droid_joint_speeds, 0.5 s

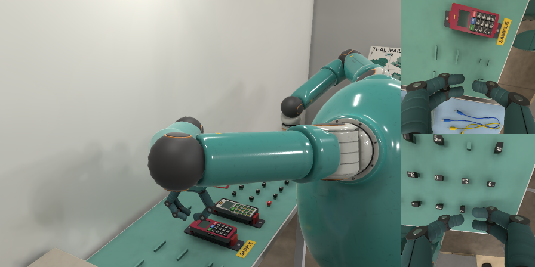R joints 61 84 -74 138 -108 71 -28, 281 -274 848, 0 1 -100, 16 -99 -1, 12, tips 0 -15 130, 12 14 130, -12 13 130. L joints 88 81 -82 129 -87 76 -106, 347 249 941, -1 0 -100, -99 -14 1, 12, tips 0 15 130, 12 -14 130, -12 -14 130. Torso joints 481. Base. Camera -148 1015 1555, 48 -79 -39, -86 -51 -2

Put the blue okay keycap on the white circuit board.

[-0.20, 0.15, -0.04, -0.07, -0.11, -0.21, 0.12, 0.90, 0.000, 0.000, 0.000, 0.000, 0.000, 0.000, 0.000, 0.000, 0.000, 0.00, 0.00, 0.00, 0.00, 0.00, 0.00, 0.00, 0.91, 0.000, 0.000, 0.000, 0.000, 0.000, 0.000, 0.000, 0.000, 0.000, 0.000, 0.000, 0.000, 0.000]
